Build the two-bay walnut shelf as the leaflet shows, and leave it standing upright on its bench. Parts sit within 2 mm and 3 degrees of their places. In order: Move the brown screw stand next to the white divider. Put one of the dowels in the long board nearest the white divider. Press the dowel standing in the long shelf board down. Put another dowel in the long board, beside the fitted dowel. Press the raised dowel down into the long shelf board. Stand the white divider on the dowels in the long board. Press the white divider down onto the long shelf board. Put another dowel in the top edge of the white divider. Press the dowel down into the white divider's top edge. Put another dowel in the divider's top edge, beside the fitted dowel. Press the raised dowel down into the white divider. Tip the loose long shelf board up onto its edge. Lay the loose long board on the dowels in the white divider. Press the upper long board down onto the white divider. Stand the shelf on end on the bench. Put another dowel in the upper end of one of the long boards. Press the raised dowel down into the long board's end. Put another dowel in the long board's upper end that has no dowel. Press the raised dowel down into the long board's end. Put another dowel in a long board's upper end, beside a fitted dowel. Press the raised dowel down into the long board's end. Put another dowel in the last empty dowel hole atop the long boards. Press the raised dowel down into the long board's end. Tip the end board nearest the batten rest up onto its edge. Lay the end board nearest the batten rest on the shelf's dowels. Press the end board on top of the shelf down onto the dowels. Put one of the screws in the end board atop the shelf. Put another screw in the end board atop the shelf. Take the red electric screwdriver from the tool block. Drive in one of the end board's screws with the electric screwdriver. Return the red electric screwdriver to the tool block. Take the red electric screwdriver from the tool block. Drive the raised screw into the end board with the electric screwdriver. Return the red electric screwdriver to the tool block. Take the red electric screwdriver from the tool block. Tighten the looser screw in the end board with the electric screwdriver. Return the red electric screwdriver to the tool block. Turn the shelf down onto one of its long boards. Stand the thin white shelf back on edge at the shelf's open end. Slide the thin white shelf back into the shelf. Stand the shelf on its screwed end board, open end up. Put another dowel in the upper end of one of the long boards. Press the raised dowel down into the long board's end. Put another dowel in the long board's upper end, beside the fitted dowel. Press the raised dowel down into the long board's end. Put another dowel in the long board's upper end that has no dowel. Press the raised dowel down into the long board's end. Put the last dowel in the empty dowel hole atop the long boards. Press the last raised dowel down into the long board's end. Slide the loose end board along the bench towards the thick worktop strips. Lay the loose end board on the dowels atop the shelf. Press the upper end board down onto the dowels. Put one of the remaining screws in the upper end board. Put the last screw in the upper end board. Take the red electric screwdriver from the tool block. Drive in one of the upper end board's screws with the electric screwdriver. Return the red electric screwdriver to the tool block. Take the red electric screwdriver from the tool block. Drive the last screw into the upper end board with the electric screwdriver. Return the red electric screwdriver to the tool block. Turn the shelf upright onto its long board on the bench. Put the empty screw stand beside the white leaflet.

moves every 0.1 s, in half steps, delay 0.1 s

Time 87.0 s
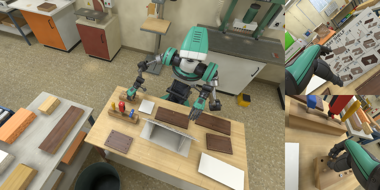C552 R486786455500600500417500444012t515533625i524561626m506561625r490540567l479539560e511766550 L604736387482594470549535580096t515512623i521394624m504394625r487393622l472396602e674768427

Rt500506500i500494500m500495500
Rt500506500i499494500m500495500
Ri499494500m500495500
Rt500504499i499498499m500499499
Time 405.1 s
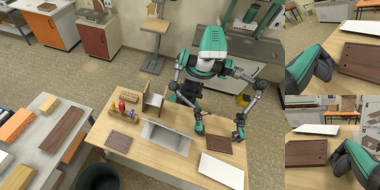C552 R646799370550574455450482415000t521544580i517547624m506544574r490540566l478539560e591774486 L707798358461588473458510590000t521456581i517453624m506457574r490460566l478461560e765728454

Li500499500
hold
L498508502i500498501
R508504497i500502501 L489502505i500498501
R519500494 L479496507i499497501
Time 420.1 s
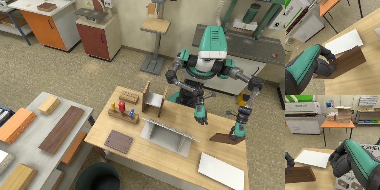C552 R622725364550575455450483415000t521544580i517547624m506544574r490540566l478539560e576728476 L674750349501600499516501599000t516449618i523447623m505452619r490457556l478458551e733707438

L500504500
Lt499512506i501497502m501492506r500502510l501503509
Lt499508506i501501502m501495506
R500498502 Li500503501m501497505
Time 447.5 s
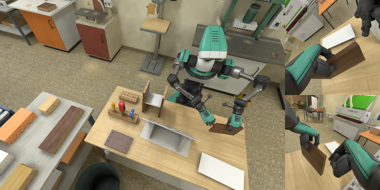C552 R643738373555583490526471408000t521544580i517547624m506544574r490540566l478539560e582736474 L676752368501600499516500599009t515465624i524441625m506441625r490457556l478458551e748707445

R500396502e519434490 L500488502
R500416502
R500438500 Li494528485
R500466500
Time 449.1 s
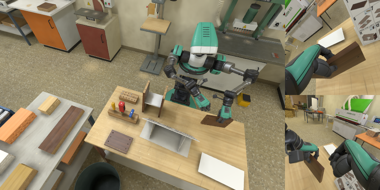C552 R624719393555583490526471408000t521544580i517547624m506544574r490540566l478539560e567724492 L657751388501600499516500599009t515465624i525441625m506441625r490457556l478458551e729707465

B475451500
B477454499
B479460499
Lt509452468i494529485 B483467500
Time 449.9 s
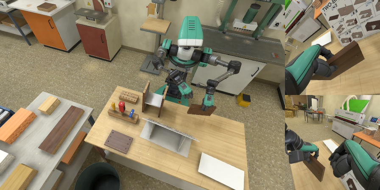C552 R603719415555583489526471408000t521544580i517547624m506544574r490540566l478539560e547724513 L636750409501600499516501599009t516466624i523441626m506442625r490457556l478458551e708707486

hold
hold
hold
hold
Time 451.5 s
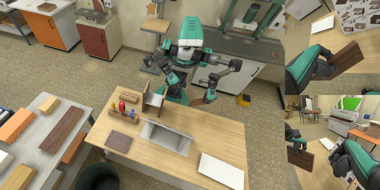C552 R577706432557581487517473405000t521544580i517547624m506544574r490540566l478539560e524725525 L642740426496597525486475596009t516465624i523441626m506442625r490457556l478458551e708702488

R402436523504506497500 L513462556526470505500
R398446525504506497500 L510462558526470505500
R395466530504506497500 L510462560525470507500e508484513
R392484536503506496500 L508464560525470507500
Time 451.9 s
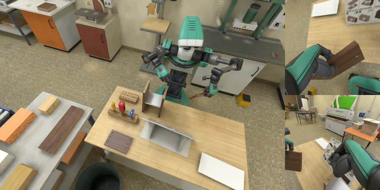C552 R556695437559580487512476404000t521544580i517547624m506544574r490540566l478539560e520719530 L643732439484591539468458585009t516466624i524441625m506442625r490457556l478458551e710699490

R392502542503508496500 L500466559523470509500
R393516546504508497500 L492470557521470509500
R397524549504506497500 L482472556521470511500
R397526549504506497500e461516549 L475476555520468513500
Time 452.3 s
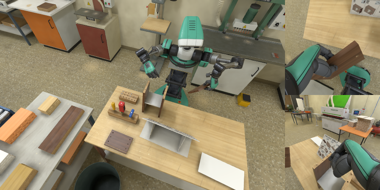C552 R533697447561578486506478403000t521544580i517547624m506544574r490540566l478539560e511723539 L641726451468582547455443569009t516466624i524441625m506442625r490457556l478458551e712698492

R397526549504508497500 L473478555520468515500
R396526551504508497500 L471476555518470515500
R398526551503506496500 L467476554518470515500e509492511
R403526548504506497500 L463482554516468516500e511494511
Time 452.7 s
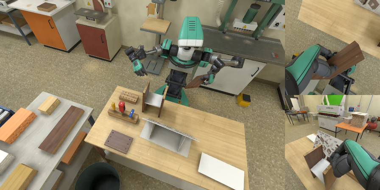C552 R511703457562577484500480402000t521544580i517547624m506544574r490540566l478539560e505726548 L634721462449572547448431550009t516466624i524441625m506442625r490457556l478458551e714697494

R418522540504506497500 L457484551514466518500e513498512
R442516529502504498500 L455486551514468518500e511500510
R470508516 L455486549514468518500e509498509
L453484548512466518500
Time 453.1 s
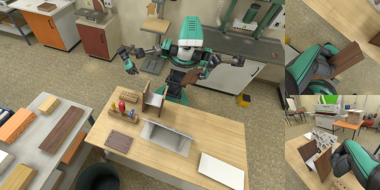C552 R498707464563576483496482402000t521544580i517547624m506544574r490540566l478539560e503726552 L624718473431561538448421531009t516466624i524442625m506442625r490457556l478458551e716697496

L452484546510466519500
L448482545508468519500
R500500500 L446480543506466519500e496498497
L444478541506466519500
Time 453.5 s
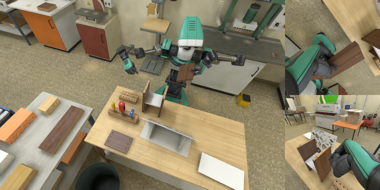C552 R498707464563576483496482402000t521544580i517547624m506544574r490540566l478539560e503725552 L612714481416550522453413515009t516466624i524442625m506442625r490457556l478458551e716696497

L443474535506466519500
L442472525504466519500t506452469i494529484e481486493
L443464507502466518500e473482492
L443460490500466518500e469476494
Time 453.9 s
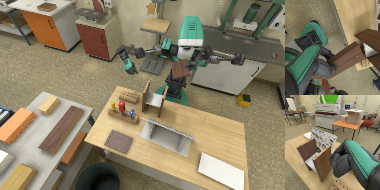C552 R498707464563576483496482402000t521544580i517547624m506544574r490540566l478539560e503725552 L599708485408538501462408502009t515466624i524442625m506442625r490457556l478458551e712692496

L445454477498464518500e463478491
L444452468498464518500e457476490
L446454463498466516500
L447452459496466516500
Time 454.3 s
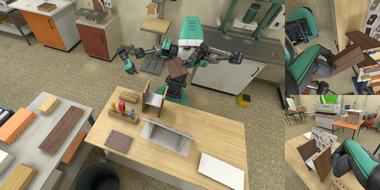C552 R498707464563576483496482402000t521544580i517547624m506544574r490540566l478539560e503725552 L588698478407528476473404495009t515466624i524442625m506442625r490457556l478458551e703686495

L450454453494464513500e448474497
L450456449494462513500e444476497
L448464449494462513500
L446470450492464513500
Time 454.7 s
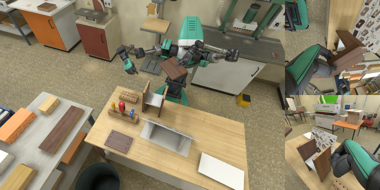C552 R498707464563576483496482402000t521544580i517547624m506544574r490540566l478539560e503725552 L577689467415518451483402492009t515466624i524442625m506442625r490457556l478458551e690680495

L444486454492464511500
L439500458493462509500
L435512459491462507500
L433520461491462507500
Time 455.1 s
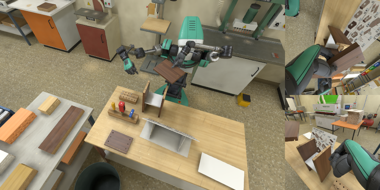C552 R498707464563576483496482402000t521544580i517547624m506544574r490540566l478539560e503725552 L565688456430511430491401494009t515466624i524442625m506442625r490457556l478458551e674675497

L430532464493462507500e400504507
L430544468493464505500e392516506
L427556472491464505500t508451469i494529484e387526513
L428560476492464503500e384544511
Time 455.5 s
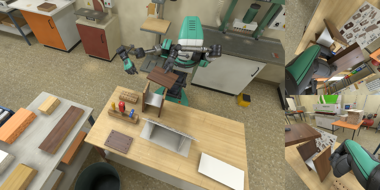C552 R498707464563576483496482402000t521544580i517547624m506544574r490540566l478539560e503725552 L550697449451505413496400496009t515466624i524442625m506442625r490457556l478458551e651677500

L440554482494468503500e399556505
L455540486496476503500e421552504
L477522493
hold
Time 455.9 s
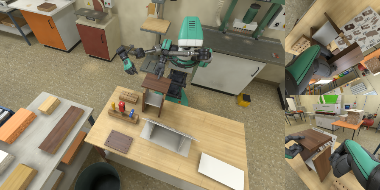C552 R497707464563576483496482402000t521544580i517547624m506544574r490540566l478539560e503725552 L540706445467502406498400498009t515466624i523442625m506442625r490457556l478458551e634687501

L504498501498500500500
L504498501498500500500
L500502500
L502518498496500501500e504510486
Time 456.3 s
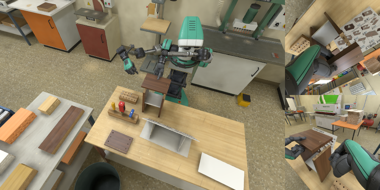C552 R498707464563576483496482402000t521544580i517547624m506544574r490540566l478539560e503725552 L541706445467502406498400499009t515466624i523442625m506442625r490457556l478458551e634687501

L504536499494498503500e507520477
L506546497492498503500e508524473
L506540499492498503500e505524474
L504524501
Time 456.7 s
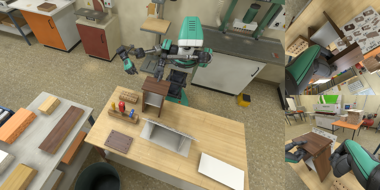C552 R498707463563576484496482402000t521544580i517547624m506544574r490540566l478539560e503725552 L542715444468496405500400504009t515466624i523442625m506442625r490457556l478458551e636692496

hold
hold
hold
L500506502500498502500
L500514502e497518490
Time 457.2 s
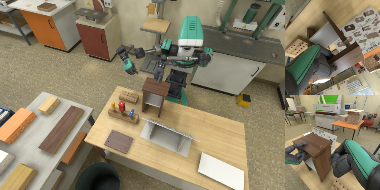C552 R498707464563576484496482402000t521544580i517547624m506544574r490540566l478539560e503725552 L542716445469496405500400504009t515466624i523442625m506442625r490457556l478458551e635693495

L500516502e500522486
L500512500e499516490
L502508500e501512492
L502508502e501516490
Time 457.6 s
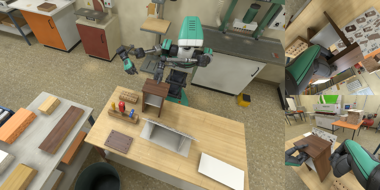C552 R498707464563576483496482402000t521544580i517547624m506544574r490540566l478539560e503725552 L541719445469496405501400504009t515466624i523442625m506442625r490457556l478458551e635697493

Le501510494
hold
Lt509450468m499523486
hold
L500506500t506460479i496522489m499518490
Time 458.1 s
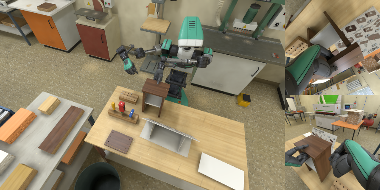C552 R498707464563576483496482402000t521544580i517547624m506544574r490540566l478539560e503726552 L542720445469495405501400505009t515467624i523442625m506442624r490457556l478458551e635698492

Lt502485495i499508497m500506497
L502508500t499500500i500499500m499500500e499510494
Lt499501500i499498500m499499500
Lt500500499i499497500m500497500
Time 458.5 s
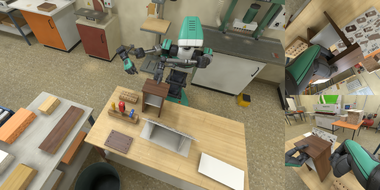C552 R498707464563576483496482402000t521544580i517547624m506544574r490540566l478539560e503725552 L542720445469495405501400505014t514471625i523442625m506442624r490457556l478458551e635699491

L500504500t500499499i500497500m500497500
L501502504t501503499i500494500m500494500r500501501l500501501
L507502521t501507499i500489500m500489500r500503503e507506493
L513500538t501512499i500485500m500484501r500502506l500501504e508514487
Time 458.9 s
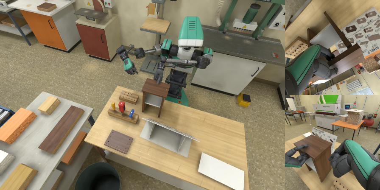C552 R498707464563576483496482402000t521544580i517547624m506544574r490540566l478539560e503726552 L542721446469496405501400504025t515475624i523435625m506435624r490459557l478459551e636699491

L516500548t500511500r500501504e510514487
L517498553t500506500i501493500r500500503l501501506
L517500551500500500500t500501500r500500502
L515498542r500500502l501501504
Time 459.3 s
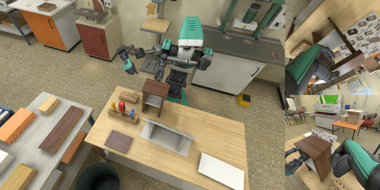C552 R498707464563576483496482402000t521544580i517547624m506544574r490540566l478539560e503725552 L546721457469496405501400504047t515485624i524423625m506423625r490460562l479461557e638700489

L509500525r500500502l500500502
Lr500500502
Lt500499501r500500502
Lr500500502
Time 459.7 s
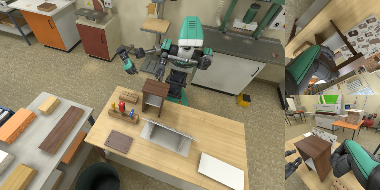C552 R498707464563576483496482402000t521544580i517547624m506544574r490540566l478539560e503725552 L547721460469496405501400504046t515484624i524423625m506423625r490460565l479461559e638700489

L500498502
Lt516494500i500489500m500495501r500500502
Lt542472493i502466495m500479502r499500516l500501506
Lt552450477i502448483m500456498r496474548l496493530
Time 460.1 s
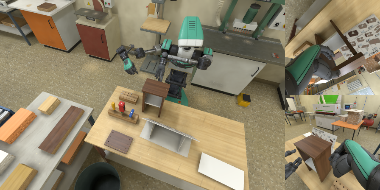C552 R498707464563576483496482402000t521544580i517547624m506544574r490540566l478539560e503725552 L547721460469496405501400504049t534476625i525409625m506416627r490461570l479461561e638700489

Lt536435461i502452476m499441485r493423547l487458544
Lt503438456i500472482m498452480r493403516l479424523
Lt486460471r496426487l484431499
Lt488484489i500494494m499490491l494465488
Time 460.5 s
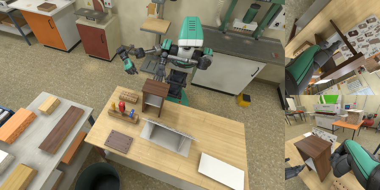C552 R498707464563576483496482402000t521544580i517547624m506544574r490540566l478539560e503725552 L547721460469496405501400504030t565403578i526362602m504354610r483368609l460393598e638700489

Lt496499501i497506506m500501501r500491493l499490493
Lt496514510i491536523m499543518r501519512l500503503
Lt487527512i491571527m500589503r504567514l507537512
Lt476540507i496579515m502594465r507594482l516570494
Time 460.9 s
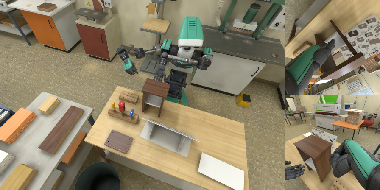C552 R498707464563576483496482402000t521544580i517547624m506544574r490540566l478539560e503725552 L547721460469496405501400504000t554412587i518395624m503399626r484387618l460395599e638700489

Lt469542495i499553502m503558453r506572453l516566467
Lt476530492i500523497m502517469r504531451l505537460
Lt487515494i499504499m500503491r501505475l504508474
Lt494505497i500504499m500500494l504500490
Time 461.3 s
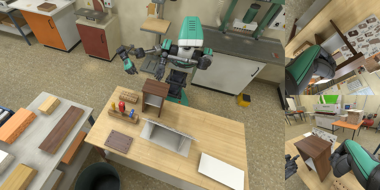C552 R498707464563576483496482402000t521544580i517547624m506544574r490540566l478539560e503725552 L547721460469496405501400504000t524453582i516447626m506457580r490459568l476461565e638700489

R502496500 L500498500t498502498l502500495
R509480495497496506500 L502486498499506494500t498502499
R517462490494492513500 L504470499496512485500i501503499
R528454484491488521500 L506456497495516477500
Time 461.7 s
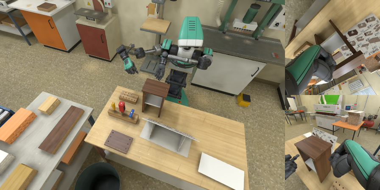C552 R499703463560578484500480402000t521544580i517547624m506544574r490540566l478539560e504722550 L546718460465496406496400506000t521455580i517451625m506456575r490460566l478461560e639698489

R535456478488484527500 L507450495494518473500
R539468477486484528500 L505444493492520471500
R540484475486484528500 L505444495492522471500
R540494475486484528500 L505444495492522471500
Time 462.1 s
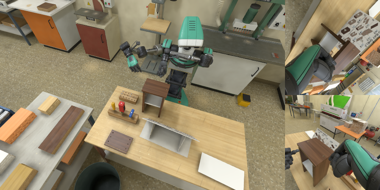C552 R506697458546587482516472405000t521544580i517547624m506544574r490540566l478539560e508717544 L547707459451500413476404513000t521455580i518452624m506456575r490460566l478461560e642693491

R542496475486482526500 L505444495492522471500
R542502475486482526500 L505444495494522471500
R542508475486484528500 L505442495494520471500
R539526477488484527500 L505444493492520469500
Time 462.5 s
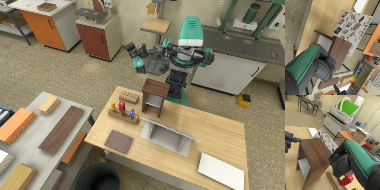C552 R514698452529593478534469411000t521544580i517547624m506544574r490540566l478539560e511717541 L548696458439508421459412522000t521456580i518452624m506456575r490460566l478461560e644688493

R535542480489484525500e492526503 L503444492492522469500e505470523
R526548485489488521500 L503446492492522471500e508464527
R517540492492490515500 L505446493492522471500
R508524497495494507500 L507448491492522471500
